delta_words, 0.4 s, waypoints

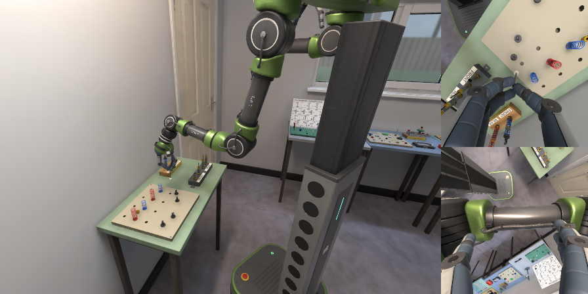R 400 -105 1109, 0 100 0, -63 0 78, 126, tips 0 -75 146, 12 74 147, -12 74 147. L -252 548 894, 10 99 4, -92 10 -39, 0, tips 0 6 146, 12 -8 147, -12 -4 146. Base. Camera 1537, 1 43 90, 100 -2 0

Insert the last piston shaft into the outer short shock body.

R away 1 tipaway 0 L right 112 down 10 away 112 ccw 2t500498499i500502499m500501499 B500500500
